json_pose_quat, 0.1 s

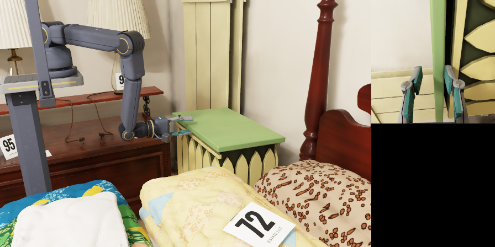R 518 -203 798, 100 -1 -7, -7 0 -100, 40. Camera 55 -1269 1218, 37 87 -33, 92 -40 -2
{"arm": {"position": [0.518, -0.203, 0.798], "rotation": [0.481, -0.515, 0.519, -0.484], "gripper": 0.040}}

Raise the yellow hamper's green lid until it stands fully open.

{"arm": {"position": [0.534, -0.203, 0.831], "rotation": [0.459, -0.535, 0.538, -0.463], "gripper": 0.039}}
